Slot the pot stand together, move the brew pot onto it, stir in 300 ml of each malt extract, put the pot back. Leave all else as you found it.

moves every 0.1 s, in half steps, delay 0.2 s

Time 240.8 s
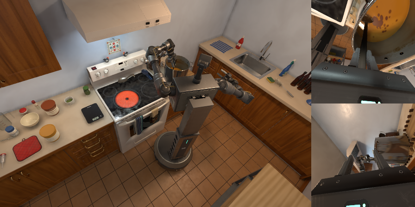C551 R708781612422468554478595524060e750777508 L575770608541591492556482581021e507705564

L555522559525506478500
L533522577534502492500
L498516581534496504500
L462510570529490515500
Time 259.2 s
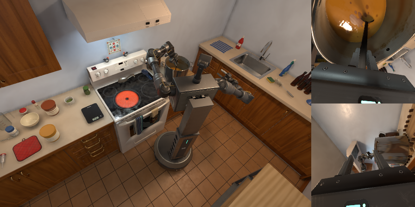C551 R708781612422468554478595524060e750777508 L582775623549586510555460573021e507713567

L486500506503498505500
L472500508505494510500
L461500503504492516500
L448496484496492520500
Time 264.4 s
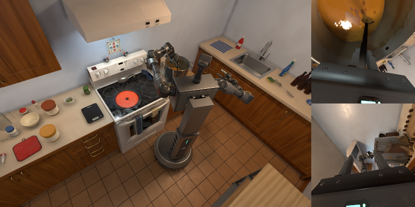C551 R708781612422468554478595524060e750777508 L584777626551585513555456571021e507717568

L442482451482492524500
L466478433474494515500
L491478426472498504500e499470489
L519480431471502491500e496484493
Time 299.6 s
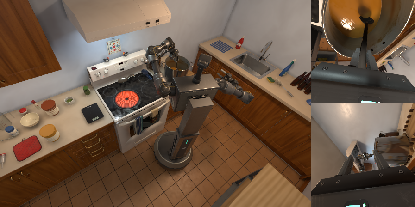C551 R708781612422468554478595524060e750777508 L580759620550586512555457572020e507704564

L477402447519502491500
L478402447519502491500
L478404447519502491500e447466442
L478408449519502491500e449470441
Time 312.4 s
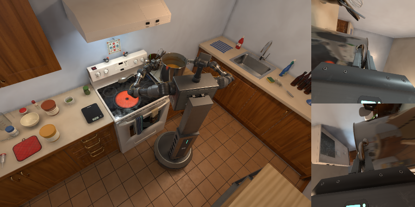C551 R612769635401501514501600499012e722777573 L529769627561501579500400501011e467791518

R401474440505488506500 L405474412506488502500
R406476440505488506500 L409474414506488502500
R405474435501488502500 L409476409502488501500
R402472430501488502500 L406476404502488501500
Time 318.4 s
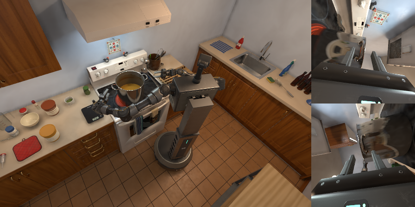C551 R519786585404500473500600500050e645793585 L405785514524500597500400500050e459761431

hold
hold
hold
hold
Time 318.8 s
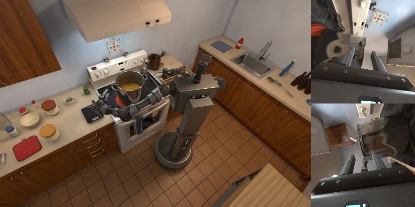C551 R522785586404500472500600500050e649793586 L405785513524500597500400500050e458761432

hold
hold
hold
hold
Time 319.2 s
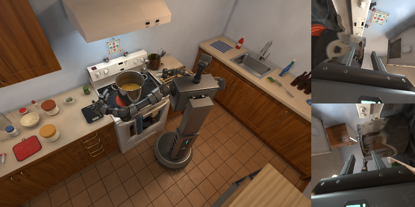C551 R522785586404500472500600500050e649793586 L405785513524500597500400500050e458761432

hold
hold
hold
hold
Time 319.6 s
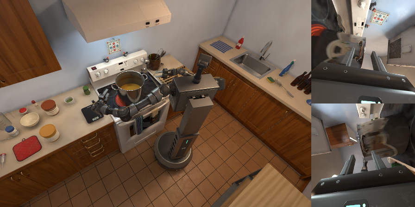C551 R522785586404500472500600500050e649793586 L405785513524500597500400500050e459761432

hold
hold
hold
hold
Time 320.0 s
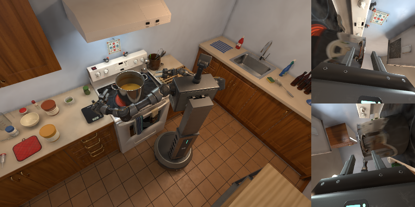C551 R522785586404500472500600500050e649793586 L405785513524500597500400500050e459761432

hold
hold
hold
hold
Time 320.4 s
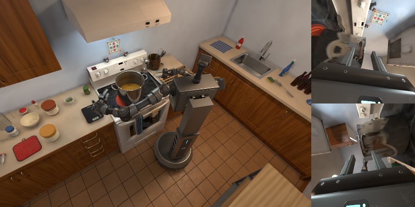C551 R522785586404500472500600500050e649793586 L405785513524500597500400500050e459761432

done
